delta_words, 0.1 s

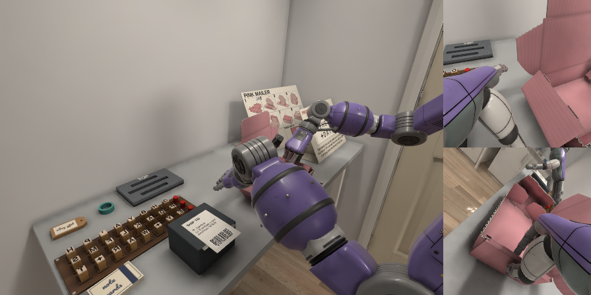R 263 398 757, -13 98 11, -69 -1 -73, 9, tips 17 30 123, 15 64 125, 7 45 63, -10 43 56. L 84 367 540, 44 85 28, 72 -15 -68, 96, tips 12 30 114, 26 -144 97, 4 -153 102, -18 -146 97. Base. Camera 449, 0 39 92, 100 -1 0

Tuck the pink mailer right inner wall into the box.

R right 0 cw 1 close 9t503537482i507465482m500500500r500500500 L left 6 up 20 away 7 ccw 2 tipleft 5t500501500i500500500r500498497
